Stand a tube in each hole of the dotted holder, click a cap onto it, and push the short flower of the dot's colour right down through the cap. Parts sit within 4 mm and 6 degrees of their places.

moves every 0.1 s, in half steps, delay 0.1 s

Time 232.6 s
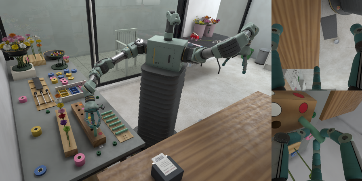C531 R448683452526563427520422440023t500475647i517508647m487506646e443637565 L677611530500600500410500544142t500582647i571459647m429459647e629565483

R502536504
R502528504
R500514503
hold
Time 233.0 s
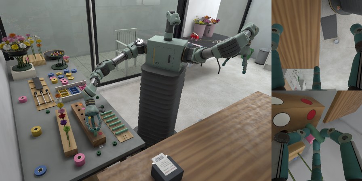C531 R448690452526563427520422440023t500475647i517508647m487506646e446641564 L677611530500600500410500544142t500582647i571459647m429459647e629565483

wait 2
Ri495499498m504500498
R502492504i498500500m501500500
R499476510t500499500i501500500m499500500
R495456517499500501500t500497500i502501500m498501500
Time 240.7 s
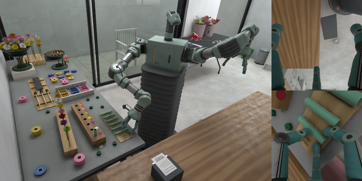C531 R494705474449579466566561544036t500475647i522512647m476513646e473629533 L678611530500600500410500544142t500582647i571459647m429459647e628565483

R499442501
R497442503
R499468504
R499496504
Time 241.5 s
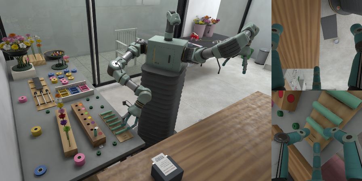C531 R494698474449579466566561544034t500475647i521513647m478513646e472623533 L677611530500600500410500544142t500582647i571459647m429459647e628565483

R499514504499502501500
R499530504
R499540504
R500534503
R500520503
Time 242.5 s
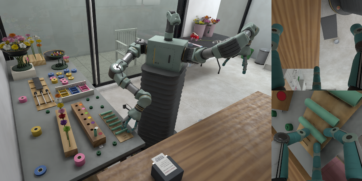C531 R494705474448579466566562544034t500475647i521513647m478513646e474628533 L678611530500600500410500544142t500582647i571459647m429459647e628565483

Ri491494498m509495499
Ri490494496m510494497
Ri490495496m510494496
Ri490496496m511495495
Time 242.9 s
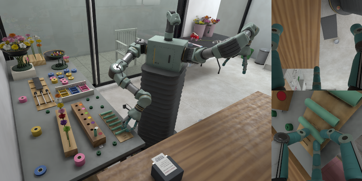C531 R494705474448579466566562544023t500475647i514507646m485508646e473628533 L678611530500600500410500544142t500582647i571459647m429459647e628565483

Ri491498497m510498496
Ri491499497
hold
hold
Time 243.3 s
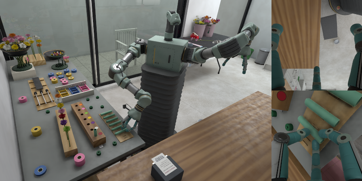C531 R494705474448579466566562544021t500475647i514505646m486505646e473628533 L678611530500600500410500544142t500582647i571459647m429459647e628565483

R500474503499500499500
R497454503497502497500
R492438500488510486500
R480440501478520474500
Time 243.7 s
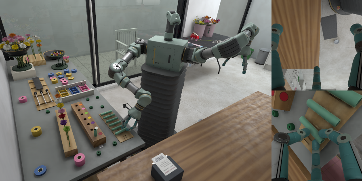C531 R494702474449579465566562543021t500475647i514505646m486505646e472626533 L678611530500600500410500544142t500582647i571459647m429459647e628565483

R455438496464536453500
R429436492455550437500
R402436489450560422500
R389438485448564415500
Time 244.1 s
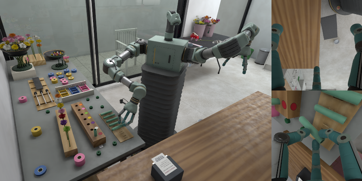C531 R488692473460582459584550519021t500475647i514505646m486505646e460622541 L678611530500600500410500544142t500582647i571459647m429459647e628565483

R382440484452564410500
R380440483458564407500e412512620
R380438483465564405500e430506609
R380440483471562401500e449504589
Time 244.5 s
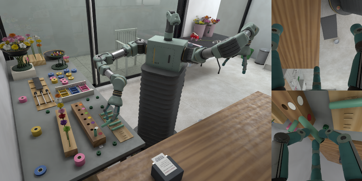C531 R469682470485582445597500474021t500475647i514505646m486505646e441623562 L677611530500600500410500544142t500582647i571459647m429459647e629565483

R383444483477560398500
R386450482481556396500
R405466486484550404500
R427486491489542417500
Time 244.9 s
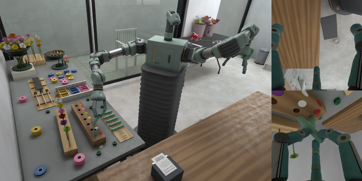C531 R449672467509574433564444447021t500475647i514505646m486505646e434624577 L677611530500600500410500544142t500582647i571459647m429459647e629565483

R460516496494528438500
R483532498497518459500
R499532501499508480500
hold
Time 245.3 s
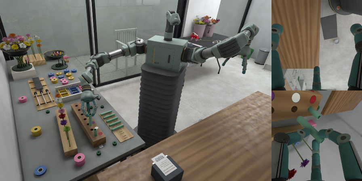C531 R440673466524562426523422442021t500475647i514505646m486505646e434630580 L677611530500600500410500544142t500582647i571459647m429459647e629565483

R503502503
hold
L500498503
hold
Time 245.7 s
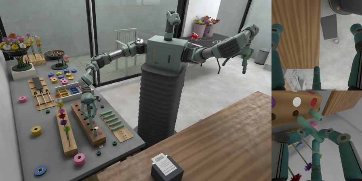C531 R440675466524562425520421442021t500475647i514505646m486505646e434632580 L677611530500600500410500544142t500582647i571459647m429459647e629565483

hold
R503496503
R504496501
R504496501499500499500
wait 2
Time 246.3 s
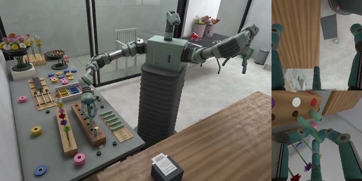C531 R440675465525561425520421442021t500475647i514505646m486505646e434632580 L677611530500600500410500544142t500582647i571459647m429459647e629565483

hold
R500506503503500500500
R500514503504500501500
R500520503
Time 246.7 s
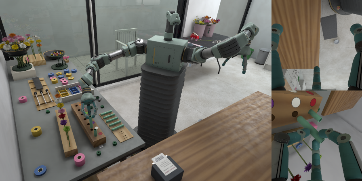C531 R440676465525562425519421442021t500475647i514505646m486505646e434632580 L677611530500600500410500544142t500582647i571459647m429459647e629565483

R501520501
R501518501
R500516503
R500520503
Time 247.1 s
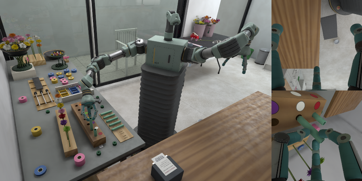C531 R440680465525563426520422441021t500475647i514505646m486505646e435634579 L677611530500600500410500544142t500582647i571459647m429459647e629565483

R500528503
R503536503
R500540503
R501536501
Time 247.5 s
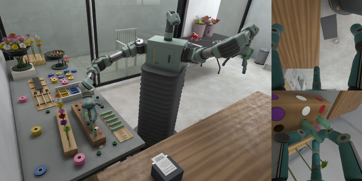C531 R440685465525563426520422441021t500475647i514505646m486505646e437636578 L677611530500600500410500544142t500582647i571459647m429459647e629565483

R500530503
hold
R502504504
hold
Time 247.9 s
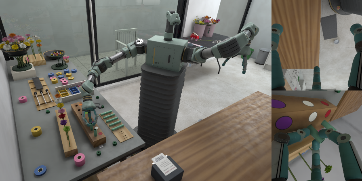C531 R440690465525563426520422441021t500475647i514505646m486505646e438640578 L677611530500600500410500544142t500582647i571459647m429459647e629565483

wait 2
Ri493499497m507499497
R500492503i498500499m502500499
R498474509t500499500i501500500m499500500
R498456517500498503500t500497500i502501500m498501500
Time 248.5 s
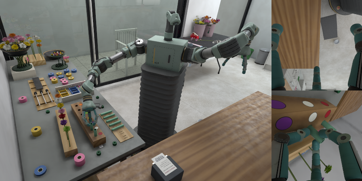C531 R440690465525563426520422441021t500475647i514505646m486506646e438640578 L677611530500600500410500544142t500582647i571459647m429459647e629565483

R507452522501492514500t500496500i503502500m498502500e478460515
R525464526503484530500t500498500m498502500
R549484526505472554500t500501500i503503500m497503500
R574498529508460575500t500503500i505505500m495504500
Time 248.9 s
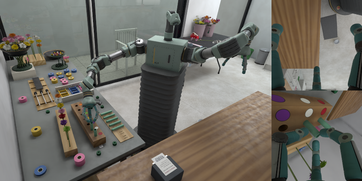C531 R441684468523565427527424441027t500471647i517506646m483507646e435634581 L677611530500600500410500544142t500582647i571459647m429459647e629565483

R589508530510450593500t500503500m496504500
R598510532512444600500i503504500m497503500
R601510532515440603500m499502500
R601508535522436601500
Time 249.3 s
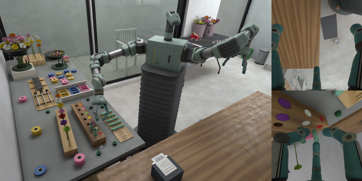C531 R455685473506577436574453451033t500475647i521511646m479511646e434628578 L677611530500600500410500544142t500582647i571459647m429459647e628565483

R602510534530434598500
R599510534537434593500
R598514532544434591500
R593516531546434589500
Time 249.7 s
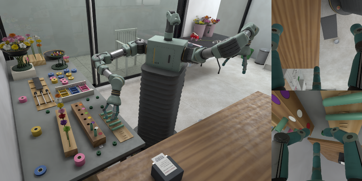C531 R472688479481583447598511483034t500475647i522512646m479512646e440624564 L677611530500600500410500544142t500582647i571459647m429459647e628565483

R581524528549438583500
R560532523547444573500
R536540514539458555500
R516544509528474534500
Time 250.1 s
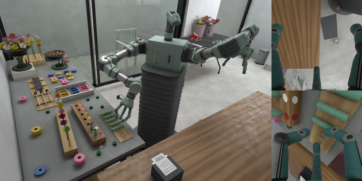C531 R486692483457581460578555529034t500475647i522512646m479512646e456620544 L678611530500600500410500544142t500582647i571459647m429459647e628565483

R503532506515488516500
hold
hold
R499498501500500500500
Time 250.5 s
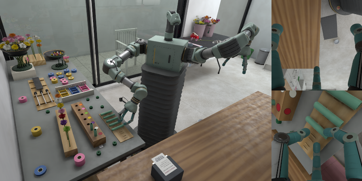C531 R487698484449579465565562545034t500475647i522512646m479512646e463622539 L677611530500600500410500544142t500582647i571459647m429459647e628565483

hold
hold
hold
hold
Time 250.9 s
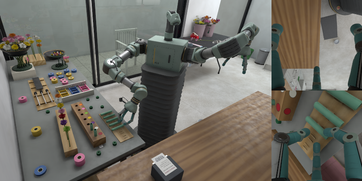C531 R487698484449579465564562545034t500475647i522512646m479512646e463622539 L678611530500600500410500544142t500582647i571459647m429459647e628565483

hold
R496498504
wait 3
R499506501
R499516499
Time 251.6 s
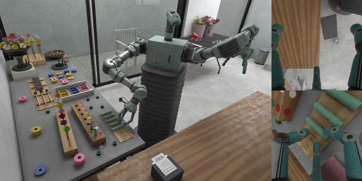C531 R487698484449579465565562545034t500475647i522512646m479512646e463622539 L677611530500600500410500544142t500582647i571459647m429459647e628565483

R499528499
R497532500
R499528501
R499520501
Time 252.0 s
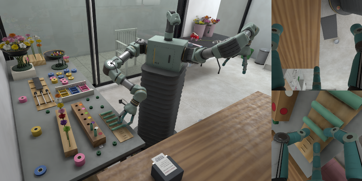C531 R487702484449579465565561545034t500475647i522512646m479512646e463625539 L677611530500600500410500544142t500582647i571459647m429459647e628565483

R500510503
Ri500500501
hold
hold
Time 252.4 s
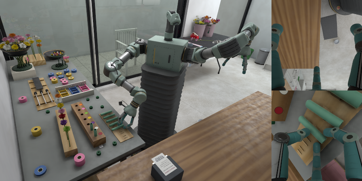C531 R487705483449579465565562545034t500475647i522512646m479512646e464628539 L677611530500600500410500544142t500582647i571459647m429459647e628565483

hold
hold
hold
Ri494497501m506497501
Ri491495498m508496499
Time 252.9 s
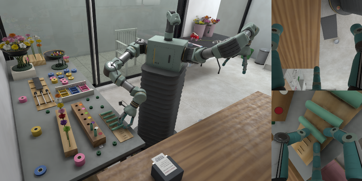C531 R487705483449579465565562545034t500475647i522512647m479512646e464628539 L677611530500600500410500544142t500582647i571459647m429459647e628565483

Ri490495497m509495498
Ri489494496m510494497
Ri490494496m510495496
Ri489495495m510496496
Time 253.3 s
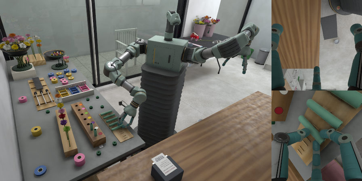C531 R487705483449579465565562545023t500475647i514507646m485507646e464628539 L677611530500600500410500544142t500582647i571459647m429459647e628565483

Ri489498495
Ri490499496
Ri490500496m510499496
hold
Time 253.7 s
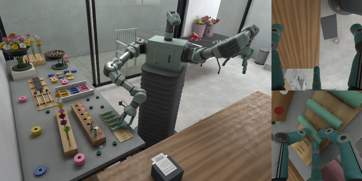C531 R487705483449579465565562545021t500475647i514505646m485505646e464628539 L677611530500600500410500544142t500582647i571459647m429459647e628565483

hold
R500476503
R499454504497502497500
R493436502488510486500
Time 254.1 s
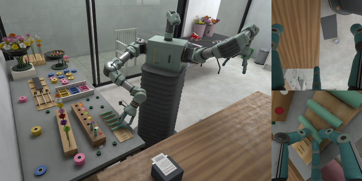C531 R487704483449579465565562545021t500475647i513505646m485505646e464627539 L677611530500600500410500544142t500582647i571459647m429459647e628565483

R482438502478522474500
R453438498465538452500
R426438495456550435500
R398436493450560422500
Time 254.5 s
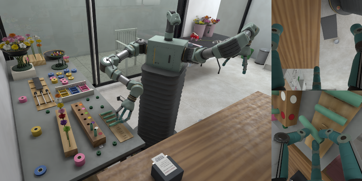C531 R483693483458582460580554526021t500475647i513505646m485505646e456621544 L678611530500600500410500544142t500582647i571459647m429459647e628565483

R385438492448564415500
R378438491452566410500
R378440488458566407500
R379438487466564404500
